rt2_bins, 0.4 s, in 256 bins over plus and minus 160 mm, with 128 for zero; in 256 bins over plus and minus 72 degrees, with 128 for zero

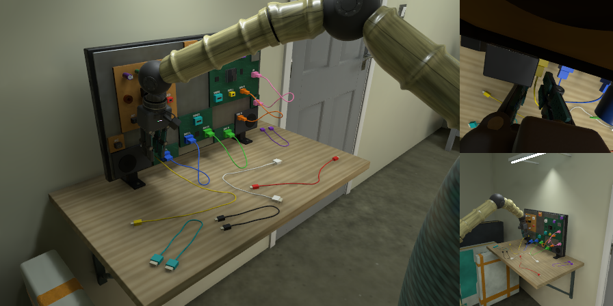R 890 195 126, 20 2 -98, 11 -99 0, 23. Camera 14 575 589, 71 -54 -45, -60 -80 1

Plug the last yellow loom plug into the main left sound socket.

0 84 126 159 128 128 129 164
